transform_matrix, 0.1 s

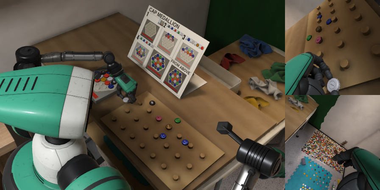R 409 -422 1225, 0 0 -100, 100 0 0, 96, tips 15 -12 123, 21 106 124, 4 106 125, -13 107 122, -28 104 102. L 452 280 889, 0 2 -100, -32 95 2, 13, tips 18 -26 106, 18 -65 108, 7 -44 68, -10 -41 60, -21 -40 54. Base. Camera -70 -586 1914, 41 58 -70, 82 -57 0
right matrix: 0.000 1.000 0.002 0.409 1.000 0.000 0.003 -0.422 0.003 0.002 -1.000 1.225; gripper: 0.096; thumb: 0.015 -0.012 0.123; index: 0.021 0.106 0.124; middle: 0.004 0.106 0.125; ring: -0.013 0.107 0.122; little: -0.028 0.104 0.102
left matrix: -0.946 -0.325 -0.003 0.452 -0.325 0.946 0.017 0.280 -0.003 0.017 -1.000 0.889; gripper: 0.013; thumb: 0.018 -0.026 0.106; index: 0.018 -0.065 0.108; middle: 0.007 -0.044 0.068; ring: -0.010 -0.041 0.060; little: -0.021 -0.040 0.054
base: 0.000 0.000 0.000

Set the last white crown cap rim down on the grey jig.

right matrix: 0.000 1.000 0.002 0.409 1.000 0.000 0.002 -0.422 0.002 0.002 -1.000 1.225
left matrix: -0.946 -0.324 -0.008 0.440 -0.324 0.946 0.019 0.332 0.001 0.021 -1.000 0.893; gripper: 0.009; thumb: 0.017 -0.028 0.105; index: 0.018 -0.061 0.107; little: -0.021 -0.040 0.055
